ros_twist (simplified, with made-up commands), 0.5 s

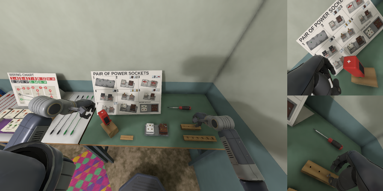R 518 -294 73, -1 0 -100, 100 5 -1, 19, tips 15 30 125, 24 64 126, 7 64 125, -10 40 66, -22 39 60. L 385 368 222, 0 0 -100, -100 0 0, 4, tips 17 -33 107, 18 -61 108, 6 -43 74, -10 -40 66, -21 -39 60. Base. Camera 117 10 693, 70 12 -70, 17 -99 0

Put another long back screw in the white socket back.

right_twist: {linear: {x: 0.000, y: -0.002, z: -0.015}, angular: {x: 0.00, y: 0.00, z: 0.00}}
right_gripper: {position: 0.019}
right_thumb: {thumb_x: 0.000, thumb_y: 0.000, thumb_z: 0.000}
right_index: {index_x: 0.000, index_y: 0.000, index_z: 0.000}
right_middle: {middle_x: 0.000, middle_y: 0.000, middle_z: 0.000}
right_ring: {ring_x: 0.000, ring_y: 0.000, ring_z: 0.000}
right_little: {little_x: 0.000, little_y: 0.000, little_z: 0.000}
left_twist: {linear: {x: 0.001, y: 0.003, z: -0.001}, angular: {x: 0.00, y: 0.00, z: 0.00}}
left_gripper: {position: 0.004}
left_thumb: {thumb_x: 0.000, thumb_y: 0.000, thumb_z: 0.000}
left_index: {index_x: 0.000, index_y: 0.000, index_z: 0.000}
left_middle: {middle_x: 0.000, middle_y: 0.000, middle_z: 0.000}
left_ring: {ring_x: 0.000, ring_y: 0.000, ring_z: 0.000}
left_little: {little_x: 0.000, little_y: 0.000, little_z: 0.000}
cmd_vel: {linear: {x: 0.000, y: 0.000}, angular: {z: 0.000}}
